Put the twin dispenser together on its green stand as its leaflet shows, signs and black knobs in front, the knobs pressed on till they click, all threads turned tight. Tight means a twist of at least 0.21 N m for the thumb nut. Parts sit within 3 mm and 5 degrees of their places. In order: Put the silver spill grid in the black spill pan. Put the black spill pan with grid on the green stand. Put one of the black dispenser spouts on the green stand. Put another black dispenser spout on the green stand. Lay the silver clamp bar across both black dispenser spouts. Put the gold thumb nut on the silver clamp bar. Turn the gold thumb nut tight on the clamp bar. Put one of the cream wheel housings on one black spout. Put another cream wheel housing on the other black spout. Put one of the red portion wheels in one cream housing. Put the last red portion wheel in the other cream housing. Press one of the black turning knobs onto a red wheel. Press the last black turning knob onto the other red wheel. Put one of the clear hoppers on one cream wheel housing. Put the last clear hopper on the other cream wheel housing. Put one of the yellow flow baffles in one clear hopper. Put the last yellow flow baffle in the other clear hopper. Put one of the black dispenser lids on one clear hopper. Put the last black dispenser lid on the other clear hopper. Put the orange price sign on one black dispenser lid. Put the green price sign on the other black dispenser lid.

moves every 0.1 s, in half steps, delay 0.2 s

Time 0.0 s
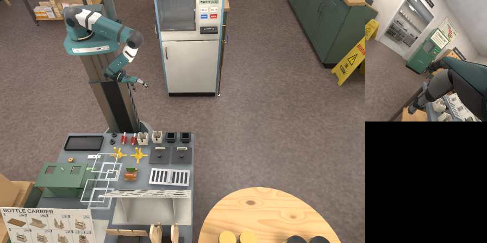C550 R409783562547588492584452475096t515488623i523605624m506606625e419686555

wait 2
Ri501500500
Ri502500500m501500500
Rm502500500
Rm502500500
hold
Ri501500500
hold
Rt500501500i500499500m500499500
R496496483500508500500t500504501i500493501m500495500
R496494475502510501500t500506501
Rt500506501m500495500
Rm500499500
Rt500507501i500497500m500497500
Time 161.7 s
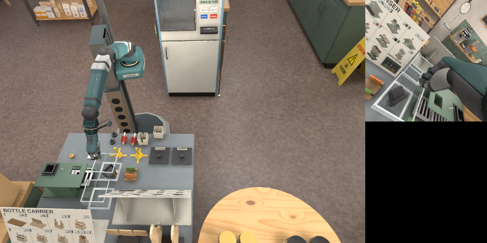C550 R372772420500600498490498401000t516542625i524558628m506548620e380698535

Rt502477496i495516495
Rt501486497m501502495
hold
hold
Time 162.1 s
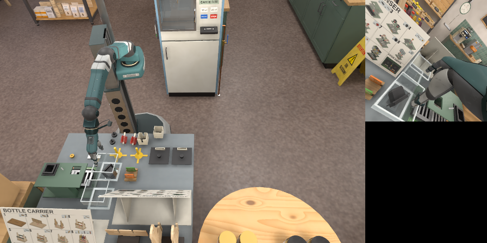C550 R372772420500600498490498401061t515496625i518601625m506543576e380698535

R526522486498506493500t500503501i499497501
R552544471496512486500t500516501i499481502
R567556463495514482500
R566550465495514482500t500511500i500486501
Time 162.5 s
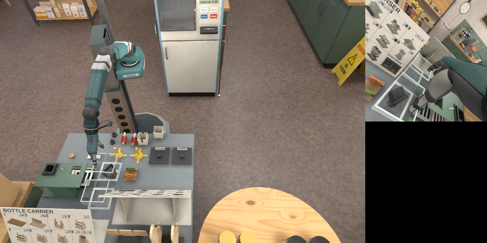C550 R374773419502600498488498401071t515489623i515605623m506544575e381699535

R543532479t500509500
R518514492498504496500t500506500i500497500
Rt500506500i500496500m500500499
Rt500502500i500499500m500499500
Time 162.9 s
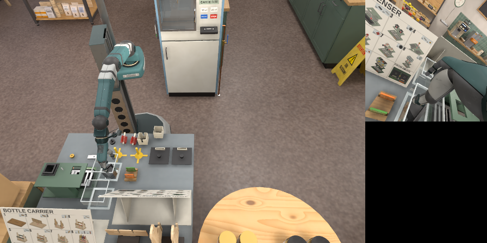C550 R386783413512599495480498402044t515505625i515586626m506544575e385710530

Rt500507500i500494500m500500499
Rt500499500i500501500m500500501
Rt500498500m500501500 B502500497
Rm500500501 B510500490
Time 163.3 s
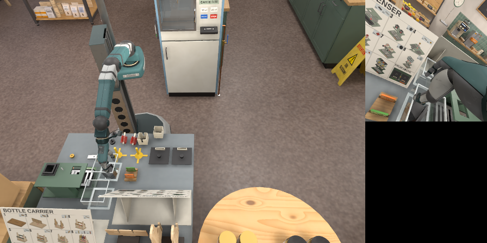C550 R387783412513599494479497402036t515511625i515582626m506543574e385710530

B522500480
R502500501 B534499470
B545498460
Rm500500499 B554498452
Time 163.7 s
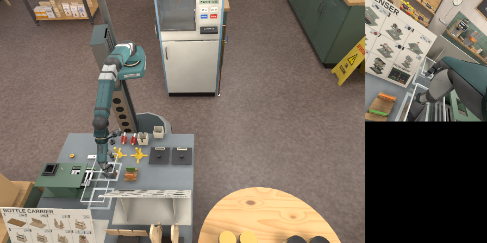C550 R385783413513599494477497403039t515510625i515584626m506544575e387710530

R500500500 B561497447
B566496442
R497500500 B569496440
B570496441
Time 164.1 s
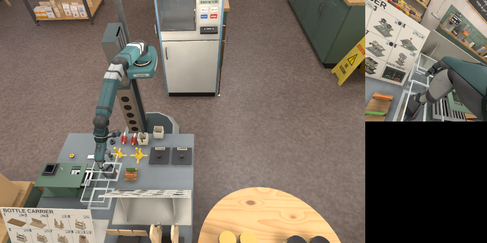C550 R381783414512599492464497407039t515509625i515584626m506544574e398710531

B568496442
B564497444
B558497451
B551498457
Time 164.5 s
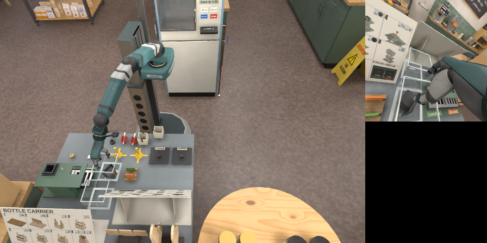C550 R375783418510599491448497414039t515509625i515584626m506544574e412710529

B542498464
R500500500 B531499474
B518499484
R501500498
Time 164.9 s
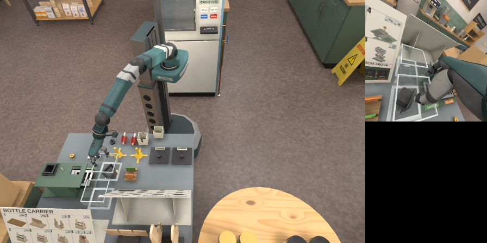C550 R372783420509599489438497422039t515509625i515584626m506544574e423710526

R500500500
hold
hold
hold
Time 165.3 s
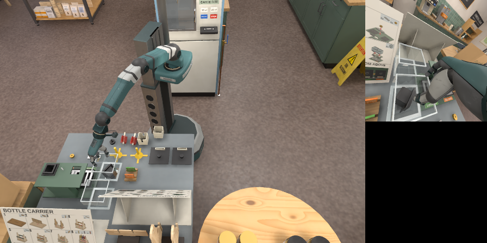C550 R372783421509599489436497423039t515509625i515584626m506544574e426710525

R500500500500500500500
hold
hold
R510518504
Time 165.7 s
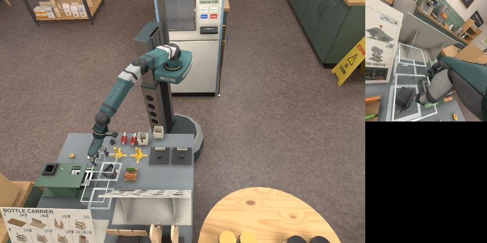C550 R372783421509599489436497423039t515509625i515584626m506544574e425710526

R516532506500498500500
R514528505
hold
hold
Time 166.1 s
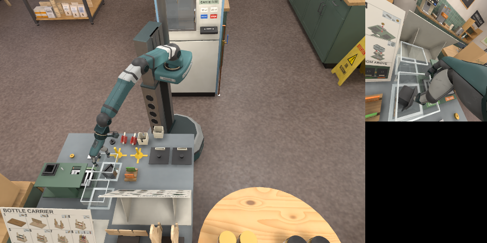C550 R373786422509599489436497423039t515509625i515584626m506544574e426710525

hold
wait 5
R503500500
hold
hold
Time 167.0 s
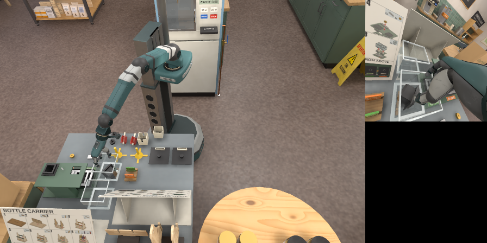C550 R374788422509599489437497423039t515509625i515584626m506544574e426709525

hold
R503514500499500502500
R504530498497498503500
R504540498
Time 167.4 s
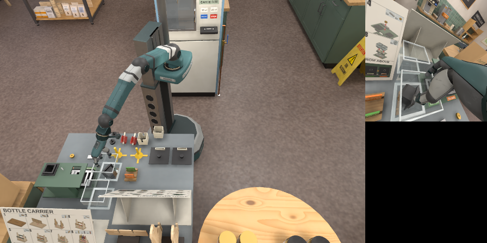C550 R374788422509599489437497423039t515509625i515584626m506544574e426709525

R501540498
R500542500
R500542500
R500542500
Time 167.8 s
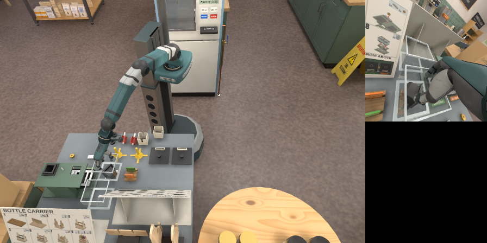C550 R375796421508599488437496422039t515509625i515584626m506544574e426712524

R502542501
R500542500
R500542500
R500536500
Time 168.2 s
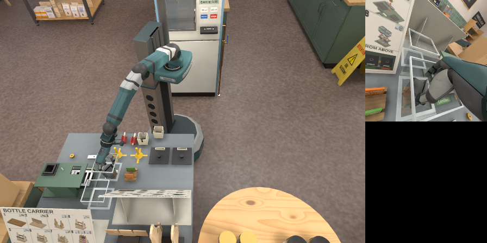C550 R375805421508599488437496422039t515509625i515584626m506544574e425718523

R500530500
R500526500
R500522500
R500512500
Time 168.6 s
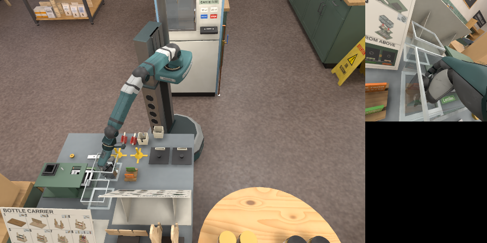C550 R375811421508599488437496422039t515509625i515584626m506544574e425723522

hold
hold
Rt500504500i500496500
hold
Rt500504500i500496500
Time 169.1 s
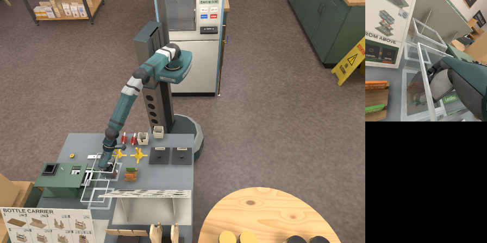C550 R375814421508599488437495422039t515509625i515584626m506544574e425726522

Rt500504500i500495500
Ri500500499
Rt500503500i500501500
Rt500504500
Rt500504500
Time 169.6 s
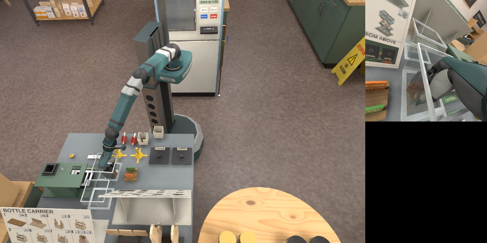C550 R375814421508599488437495422031t515515625i515579626m506544574e425726522

Rt500504500
Rt500505500
Rt500503499i500497499
Rt501509498i501490499m500500498
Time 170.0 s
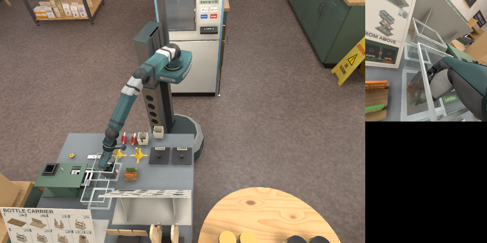C550 R375814421508599488437496422029t515518625i515581626m506544574e425726522

Rt501516497i502483498m500500497
Rt501518496i502482497m500500497
Rt501519496i502481497m500500497
Rm500500497
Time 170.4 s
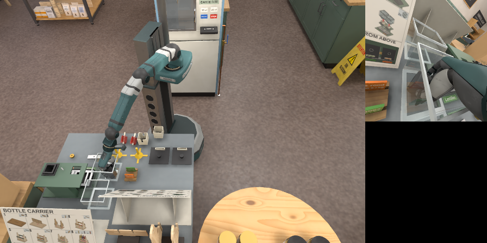C550 R375814421508599488437496422026t515520624i515579625m506544573e425726522

Rm500500497
Rm500500497
hold
Rm500500497
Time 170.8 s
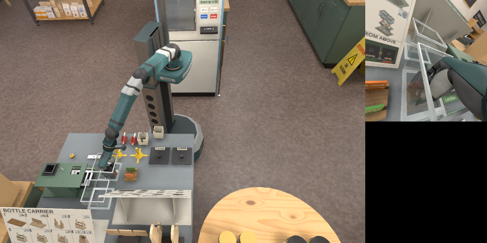C550 R375814421508599488437496422025t515520624i515578625m506544567e425726522

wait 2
R499488504t502519496m500501498
R499474507
R499458507
R500446503
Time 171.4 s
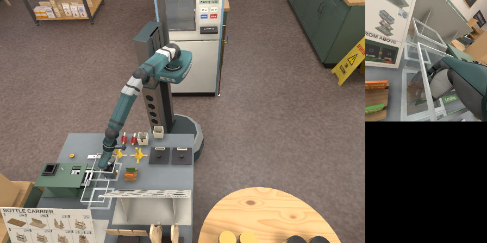C550 R375814422508599488437496422025t515520624i516578625m506544564e425725522

R500438500
R500436500
R500436500
R502438501
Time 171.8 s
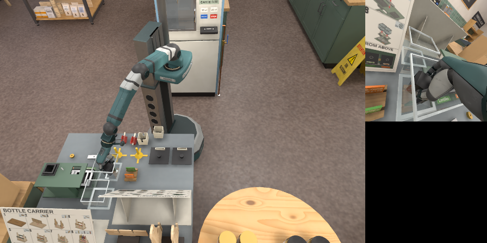C550 R375803422508599488437495422026t515521624i516578625m506545563e425716524

R500438500
R500438500
R500438500
R500436500
